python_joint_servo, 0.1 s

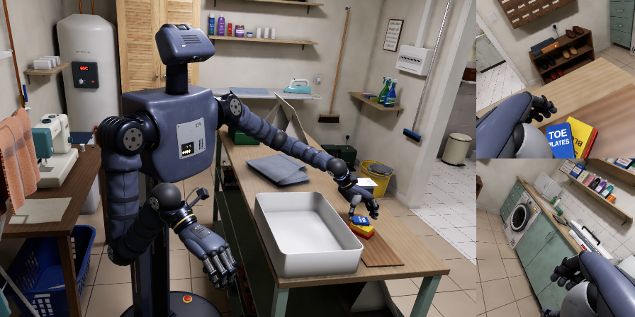R joints 7 9 10 139 14 -90 0, 480 -270 205, 34 0 -94, 94 0 34, 40, tips 15 19 124, 21 74 125, 4 74 125, -12 75 122, -27 77 109. L joints 22 57 -27 92 28 -61 76, 587 465 69, 23 -16 -96, -68 -73 -5, 83, tips 15 2 125, 21 -96 125, 4 -96 125, -13 -96 121, -28 -96 106. Torso joints 783. Base. Camera 860 -758 769, -54 74 -40, 79 61 7
right.servo_j([0.128, 0.162, 0.181, 2.422, 0.243, -1.575, 0.004])
right.gripper.move(0.040)
right.move_thumb(0.015, 0.019, 0.124)
right.move_index(0.021, 0.074, 0.125)
right.move_middle(0.004, 0.074, 0.125)
right.move_ring(-0.012, 0.075, 0.122)
right.move_little(-0.027, 0.077, 0.109)
left.servo_j([0.387, 0.994, -0.468, 1.601, 0.483, -1.059, 1.329])
left.gripper.move(0.083)
left.move_thumb(0.015, 0.002, 0.125)
left.move_index(0.021, -0.096, 0.125)
left.move_middle(0.004, -0.096, 0.125)
left.move_ring(-0.013, -0.096, 0.121)
left.move_little(-0.028, -0.096, 0.106)
torso.move(0.783)
base.move(0.000, 0.000, 0.000)

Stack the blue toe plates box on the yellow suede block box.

right.move_thumb(0.015, 0.019, 0.125)
right.move_index(0.021, 0.075, 0.126)
right.move_middle(0.004, 0.075, 0.126)
left.servo_j([0.430, 0.892, -0.459, 1.604, 0.308, -1.298, 1.553])
left.move_little(-0.028, -0.097, 0.106)
base.move(0.000, 0.000, 0.001)
